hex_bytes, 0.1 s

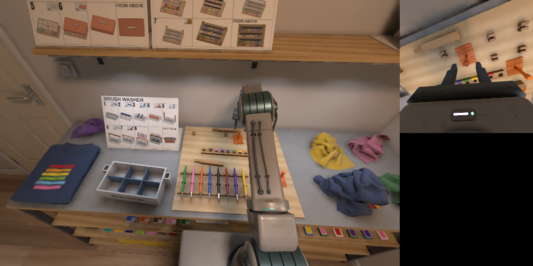R 232 696 710, 0 100 0, 95 0 -30, 45. Base. Camera 801, 0 72 69, 100 0 0

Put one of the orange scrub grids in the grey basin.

7FC80185D80080080097A800800800
